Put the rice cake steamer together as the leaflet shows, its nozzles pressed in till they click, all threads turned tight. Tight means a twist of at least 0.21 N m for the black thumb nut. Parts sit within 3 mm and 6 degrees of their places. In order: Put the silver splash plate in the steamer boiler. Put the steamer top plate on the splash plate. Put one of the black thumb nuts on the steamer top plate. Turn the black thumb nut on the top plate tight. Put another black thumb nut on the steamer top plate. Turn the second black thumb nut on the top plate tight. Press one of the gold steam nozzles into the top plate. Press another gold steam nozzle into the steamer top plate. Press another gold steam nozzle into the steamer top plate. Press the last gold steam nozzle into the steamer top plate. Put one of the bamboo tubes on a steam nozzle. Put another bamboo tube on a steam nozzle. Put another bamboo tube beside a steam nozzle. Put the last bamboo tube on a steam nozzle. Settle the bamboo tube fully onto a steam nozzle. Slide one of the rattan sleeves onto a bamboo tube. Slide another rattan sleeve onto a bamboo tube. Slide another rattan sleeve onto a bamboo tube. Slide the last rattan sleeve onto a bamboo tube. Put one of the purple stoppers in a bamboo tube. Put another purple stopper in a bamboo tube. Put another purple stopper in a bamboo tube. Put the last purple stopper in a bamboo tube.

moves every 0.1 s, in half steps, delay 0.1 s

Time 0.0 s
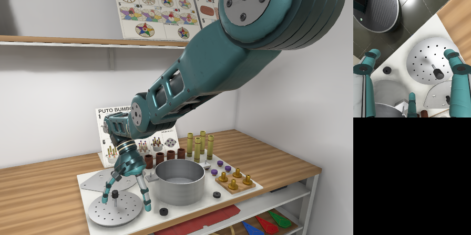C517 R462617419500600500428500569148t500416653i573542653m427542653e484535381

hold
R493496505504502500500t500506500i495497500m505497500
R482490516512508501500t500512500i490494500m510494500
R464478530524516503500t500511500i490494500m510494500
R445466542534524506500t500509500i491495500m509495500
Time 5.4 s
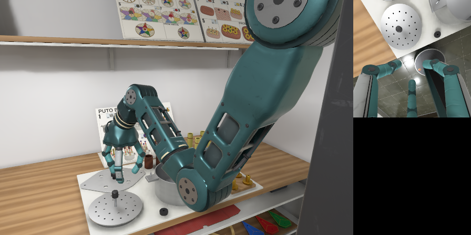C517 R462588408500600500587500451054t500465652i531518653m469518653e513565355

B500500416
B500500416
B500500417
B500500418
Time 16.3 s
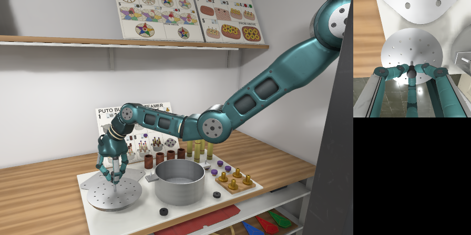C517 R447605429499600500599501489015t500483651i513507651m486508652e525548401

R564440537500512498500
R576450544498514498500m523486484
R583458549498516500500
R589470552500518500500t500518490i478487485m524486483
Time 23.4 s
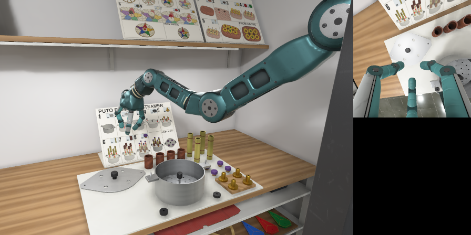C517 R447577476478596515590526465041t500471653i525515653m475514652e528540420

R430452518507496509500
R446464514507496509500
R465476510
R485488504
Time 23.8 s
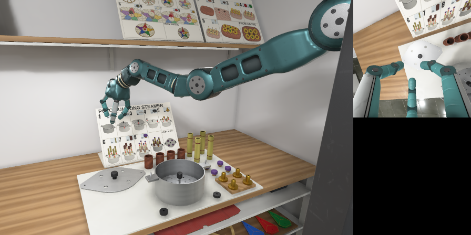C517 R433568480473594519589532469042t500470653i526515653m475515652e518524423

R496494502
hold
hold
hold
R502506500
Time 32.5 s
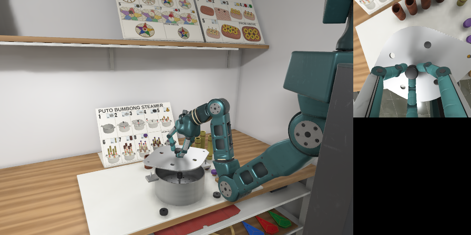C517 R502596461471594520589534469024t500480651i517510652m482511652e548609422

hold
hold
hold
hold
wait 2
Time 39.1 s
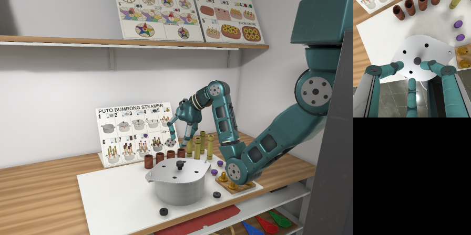C517 R503583461476596515591528468043t500470652i526515652m474515652e552589418

R500460500e500460500
R500460500e500460500
R500460500e500460500
R500462500e500460498
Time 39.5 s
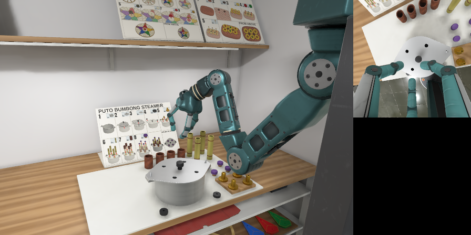C517 R503574461476596515591528468043t500470652i526515652m474515652e552580418

R500462500e502460498
R500466500e505462494
R502476500e505472492
Re502486496
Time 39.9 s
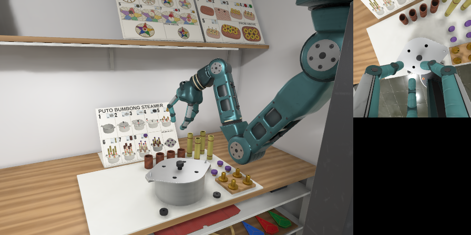C517 R503566461476596515591528468043t500470652i526515652m474515652e552571417

R500498500
hold
hold
hold
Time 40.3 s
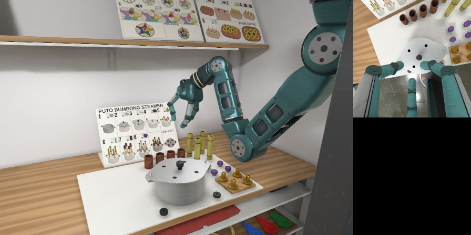C517 R503565461476596515591528468043t500470652i526515652m474515652e553570417

R499494494506494503500
R497490488513486505500
R494488479523476507500
R491484471531468509500
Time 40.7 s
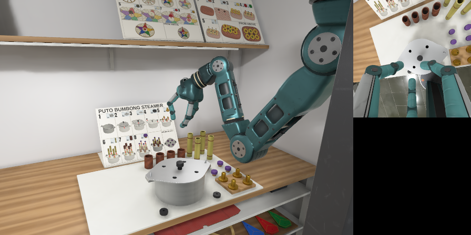C517 R502564460474595519591531474043t500470652i526515652m474515652e553571415

R492480467535464512500t500503499i496497499m505497499
R492482465537460514500t500499500i501500500m499500500
R490490465535458510500t500503499i496498499m504498499
R488502464534458504500t500499501i502501501m498501501
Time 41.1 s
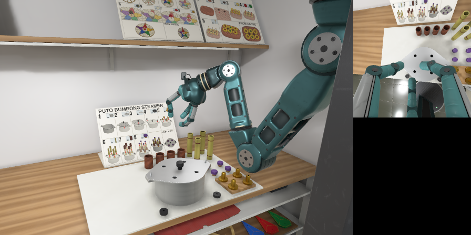C517 R500560453459585534591541508039t500471652i524514652m476514652e558575409

R486524464529456495500
R484548462522454484500
R484564460521454476500
R484570462519454474500
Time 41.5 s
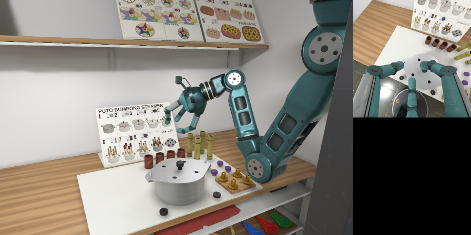C517 R497564445450579536583532546042t500470653i525515652m475515653e562579402

R484576462513456471500
R486580466507460469500
R487588470500464466500
R487596474494468463500
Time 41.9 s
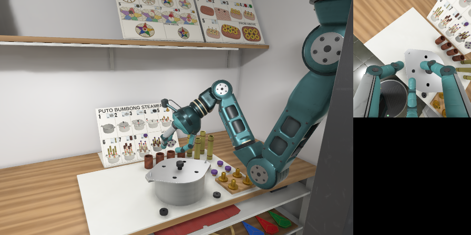C517 R493581437457585530568509573042t500470653i525515653m474515653e561580397

R486600476492468461500
R486600478490468461500
R486600476490470461500
R488600477492470461500
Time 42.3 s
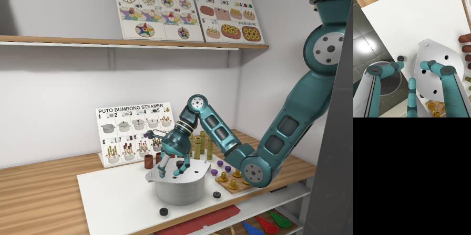C517 R491603431478596517548496588042t500470653i526515653m474515653e556578398

R490594479492472467500
R492584483493476473500
R495560489496484481500
R497538494499492492500
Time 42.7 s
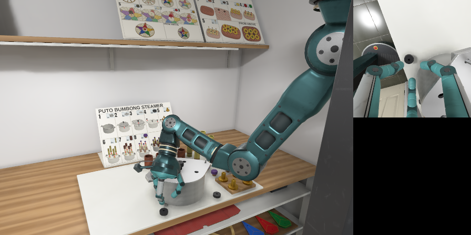C517 R489624426500600508527492596042t500470653i526515653m474515653e547574400

R498516498500496498500
R502504498
hold
R500500500
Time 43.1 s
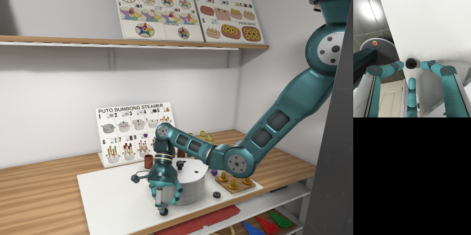C517 R489629426504600508522491597042t500470653i526515653m474515653e545573401

hold
hold
hold
R500506500
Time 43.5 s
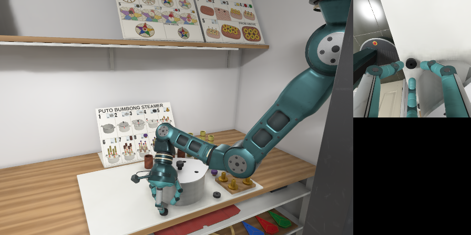C517 R489629426504600508523491597042t500470653i526515653m474515653e545573401

R498514500
R498522500
R498528500
R498526500
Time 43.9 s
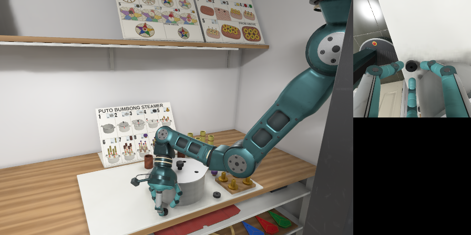C517 R488633426504600508523491597042t500470653i526515653m474515653e545573401

R500518500
hold
R500502500
Rt500503500i497499500m503498500
Rt500505500i496497500m505497500
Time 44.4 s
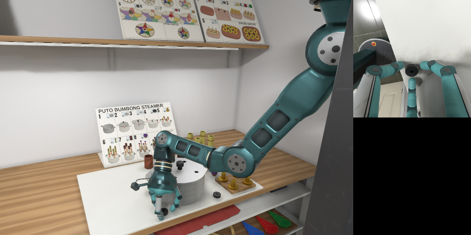C517 R488636426504600508523491597042t500470653i526515653m474515653e544573401

Rt500505500
Rt500505500i495497500m505497500
Rt500501499i498499499m502499499
Rt500507497i491495496m510494496
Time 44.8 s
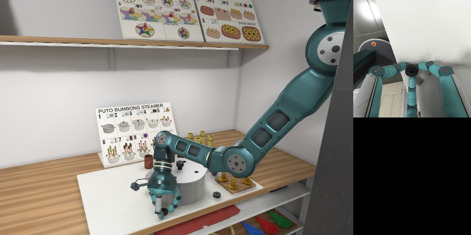C517 R488636426504600508523491597032t500476653i521512653m479512653e544573401

Rt500514494i483490491m517490491
Rt500516494i481489490m519489490
R500496500t500516493i481489490m520489489
R500484500m519489489
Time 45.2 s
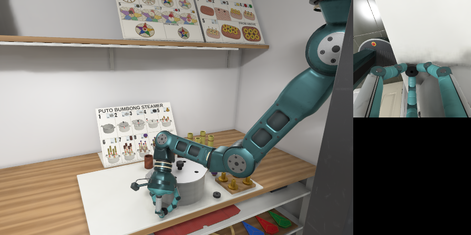C517 R488636426504600508523491597024t500479651i517510651m483510651e544573401

R500466500t500514493i483490491m517490490
R500448502502502504500t500513494i485491492m516491491
R500434504505506513500t500512495m515491492
R497436508508508519500
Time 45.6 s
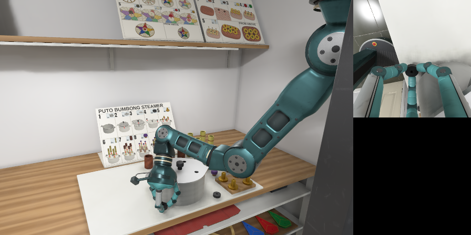C517 R488629426503600509523491597023t500479651i517510651m483510651e545573401

R495444511511510525500t500513494m516491491
R495448513515512530500
R494452515515512532500i486492493m515491492
R492454515515512532500
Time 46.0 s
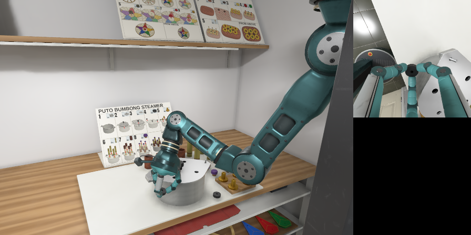C517 R487616428485597517532488594023t500479651i517510651m483510651e552577397

R490454517515512532500
R487452523509516527500
R483452528504522521500t500512495m514492493
R478456534497526512500
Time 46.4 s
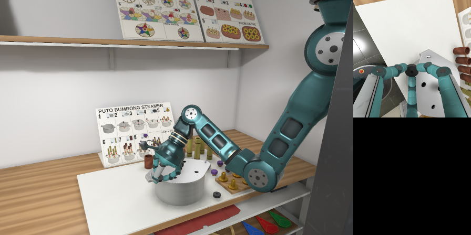C517 R484606433466590529545488589023t500479651i517510651m483510651e558580394

R476462538490526503500
R476478534485522492500
R481492526482518482500
R486502521481514476500i487492494
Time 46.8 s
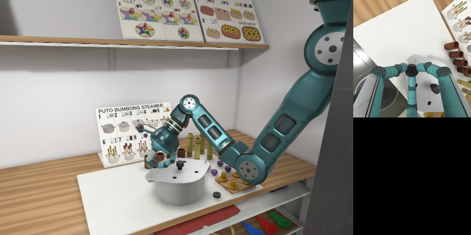C517 R479598440470591529561495579024t500479652i517510651m483510651e552576400

R488506517481512474500
R488510517481512472500
R486510517479512474500
R488514517481510476500t500511496i488493494m513492494
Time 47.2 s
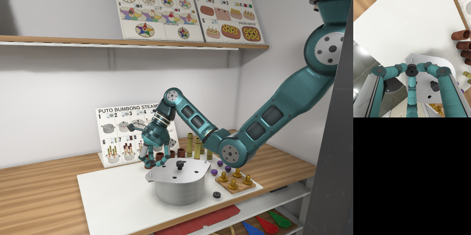C517 R477599444491598517567494574024t500479652i517510651m483510651e541568409

R490518515484508480500m512493494
R495518508491506487500t500510496
R500514504497504494500i489493494m511493494
R500508500t500509496i490494495m510494495
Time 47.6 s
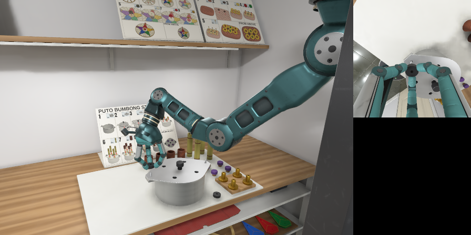C517 R475603447507600505571492570024t500479652i517510651m483510652e533560415

Rt500508496i491495495m509494495
Ri492495496
Rm509495496
Rt500509496i490494495m510494495
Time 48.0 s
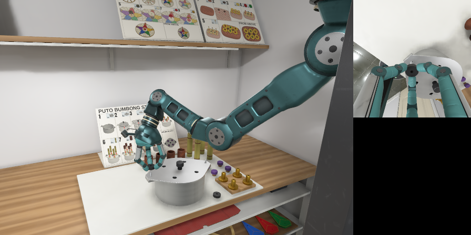C517 R475604447508600505571491569024t500479652i518510651m483510651e533560415

R500500500t500511495i488493494m512493494
Ri487492494m513492493
hold
Rt500511495
hold
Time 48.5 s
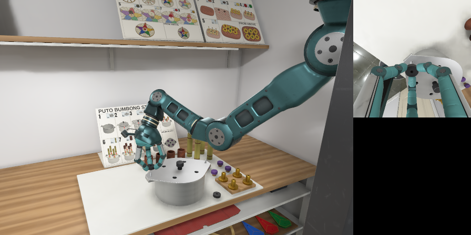C517 R475604447507600505571491570024t500479651i517510651m483510651e533560415

hold
R502502500498500502500
R502506500497500506500
R502512502
R502516502
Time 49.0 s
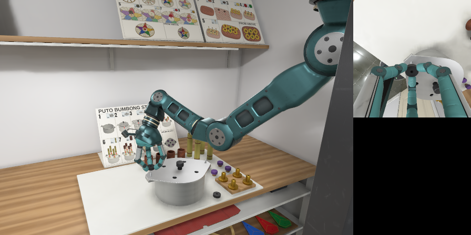C517 R475605447506600504571493570024t500479651i517510651m483510651e534560415

R500514500
R500512500
R500512500
R500514500
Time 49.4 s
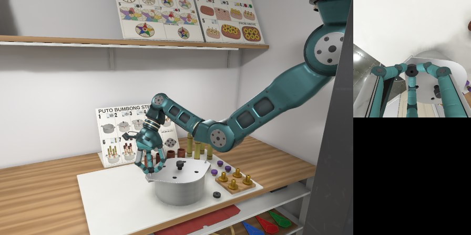C517 R475608447505600504571494570024t500479651i517510651m483510651e535561415

R500512500
R500510500i488493494m512493494
hold
hold
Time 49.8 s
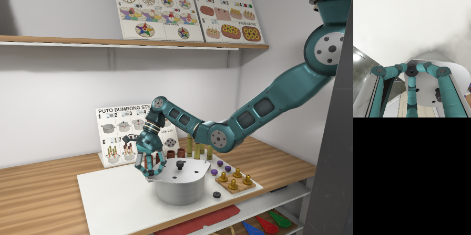C517 R475611447505600504572494570024t500479651i517510651m483510651e535561415

R502502500495498506500t500508497i491495496m510494496
R502500500493492509500t500503499i497498499m503498499
R502500500493466507500t500499500i501500500m499500500
R500502498498438502500t500499500m499501500
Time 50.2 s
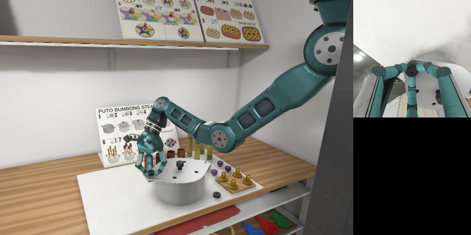C517 R475610447501600501570498571024t500479652i518510651m483510652e536562415

R500502500500426500500t500499500i501501500m498501500
R498500500498428500500i499500500m501500500
R498498498498456500500t500504499i494497498m505497498
R500498498500494500500t500507497i491495496m510494496
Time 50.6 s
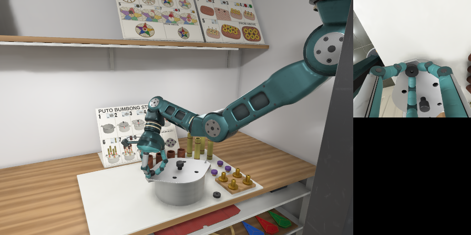C517 R475611447500600500527500596028t500477652i520511652m481511652e530554420

R500500500502548500500t500509497i489493495m512493495
R500500500500592500500t500504499i493496497m507496497
R502498500500612500500t500503499i495497498
R502498500500616500500
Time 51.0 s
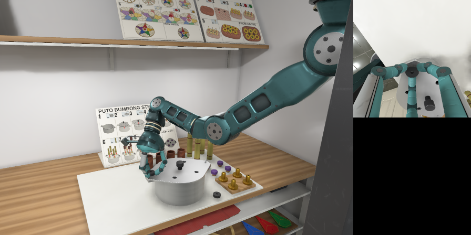C517 R475611447500600500554500584024t500479652i518510651m482510652e534559418

R500500500500616500500t500503499i495497498m505497498
R500500498500614500500t500502499i496498498m504498498
R502498498502616500500i497498499m503498499
R500500498502606500500t500501499i498499499m502499499
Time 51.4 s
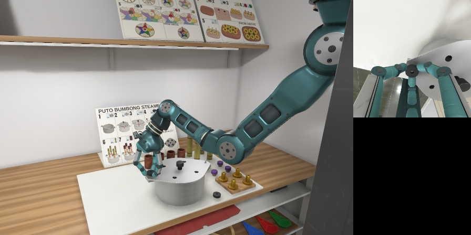C517 R475611447501600499599499513025t500479652i518510652m482510652e542569408

R500500500502566502500t500501500i499500500m501500500
R500500500502514500500t500501500i500500499m499500500
R502500500500454498500t500499500i501500500m499501500
R502500500500408498500t500498500i501501500m498501500
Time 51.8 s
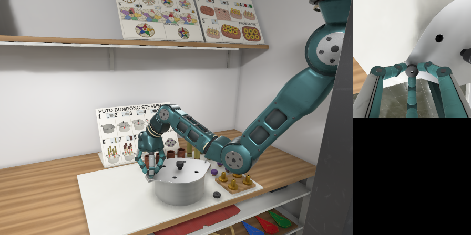C517 R475611447500600500594500465027t500478652i519511652m481511652e543572403

R500500500500388500500t500497500i502501500m498501500
R500500500500386500500m498501500
R500498502498384500500t500499500m498501500
R500500502498386500500t500499500i502501500m498501500
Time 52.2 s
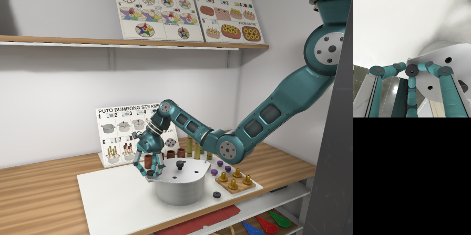C517 R475611447501600501592499540032t500475652i521512652m480512652e540567411

R498500502498386502500m498501500
R500500500498394500500t500502500i499499501m502499500
R500498498498434500500i497498500m504498499
R498498498500486500500t500509497i489494496m512493495
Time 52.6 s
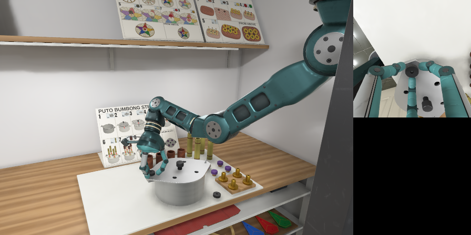C517 R475611447500600500531500595034t500474652i522513652m478513652e531555420

R500498500502546500500t500500501i499500500m501500500
R502500500500592500500t500506498i492495497m508496497
R502498500500612500500t500508496i488493494m512493494
R500500500500616500500t500509496i489494495m511494495
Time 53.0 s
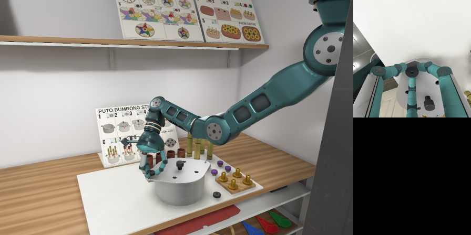C517 R475611447500600500554500584027t500478652i519511652m482511652e534559418

R500500498500616500500t500508497m509495496
R500498498502616502500t500507498i492495497m508495497
R500498498502614502500
R500498500502606500500t500506498i493495497m507496497
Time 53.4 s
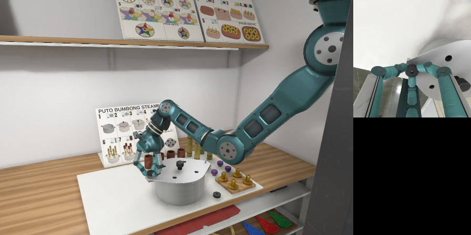C517 R475611447501600500599499513024t500479652i518510651m483510651e542569408

R500498500502568500500t500504498i494496497m505497497
Rt500503498i496498498m503498498
Rt500502499i498498499m502498499
Ri498499499m502499499
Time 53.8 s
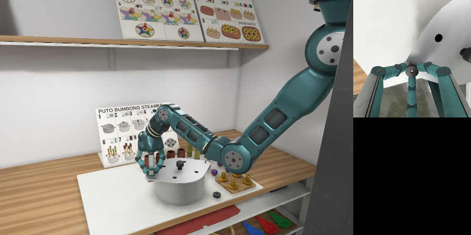C517 R475611447500600500593500463025t500478652i518510652m482510652e543572403

hold
R500500500t500501500i499499500m501499500
R500500500500490500500t500500499i501500500m499500500
R502500500500450500500t500499500
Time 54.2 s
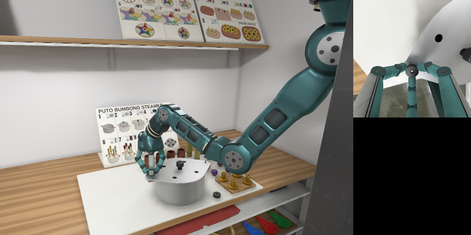C517 R475611447500600500593500464027t500478652i519511652m482511652e543572403

R502500500500408500500t500498500i502501500m498501500
R500500500498390500500t500498500m498501500
R500500502498386500500
R500500502500384500500i502501500m498501500
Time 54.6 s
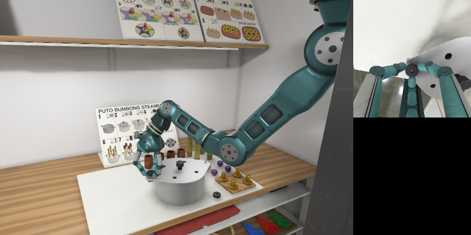C517 R475611446501600500595499530031t500476652i521512652m480512652e542569409

R500500502500384500500t500499500m498501500
R498500500498386500500i502501500
R498498500498394500500t500501500i498499500m502499500
R500498500498434500500i497498499
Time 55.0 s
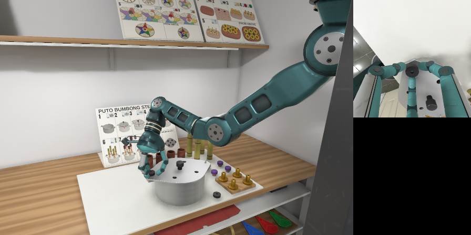C517 R475611447500600500539500592034t500475652i522513652m478513652e533558418

R500498500500488500500t500508497i489494495m510494496
R500500500500548500500t500502501i499499501m501499501
R502500500500592500500t500505498i493496497m507496497
R502500500500612500500t500510496i486492493m515491492
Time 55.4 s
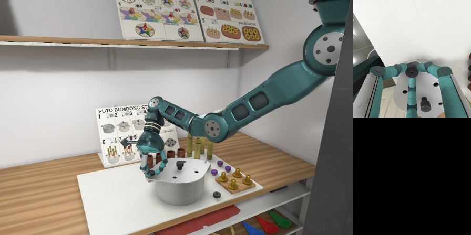C517 R475611447500600500545500589027t500478652i519511652m481511652e531555420

R500500498500616500500t500512494i483490490m517490490
R500500498502616500500t500509496i486492493m513493494
R500498498502616500500i488493494m511494495
R500498498502616502500t500508497m510494495
